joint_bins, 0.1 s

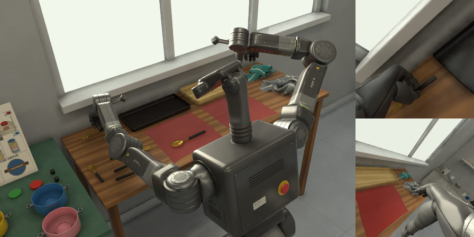R joints 165 54 -117 112 -98 116 -82, 449 -362 314, 10 -17 -98, 49 -85 20, 96, tips 15 -12 123, 21 106 124, 4 106 125, -13 107 122, -28 104 102. L joints 94 6 -42 26 38 -62 9, 808 179 47, 3 0 -100, -100 6 -3, 7, tips 15 -34 125, 21 -56 126, 4 -56 124, -12 -51 122, -27 -52 109. Torso joints 147. Base. Camera -510 584 937, 71 -44 -55, -56 -83 -6

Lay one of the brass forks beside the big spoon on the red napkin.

128 128 128 128 128 128 128 255 128 128 128 128 128 128 128 128 128 128 128 128 128 128 128 125 132 128 147 126 117 137 0 128 128 128 128 128 128 128 128 128 128 128 128 128 128 128 128 128 128 128
